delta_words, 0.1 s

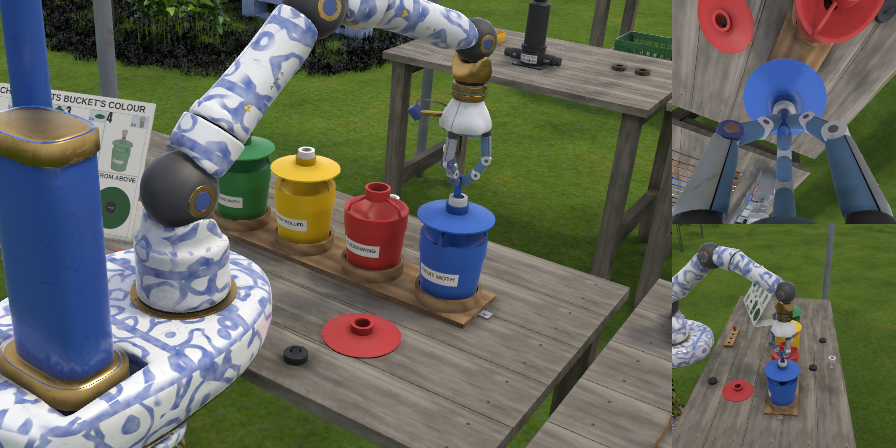R 249 613 1454, -1 100 -3, 63 3 77, 8, tips 0 -12 145, 10 6 145, -10 6 145. Base. Camera 875, 2 44 90, 100 -4 0

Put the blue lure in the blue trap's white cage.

R down 12 tipaway 0 close 8t500510495i488493493m512492493 B500500500
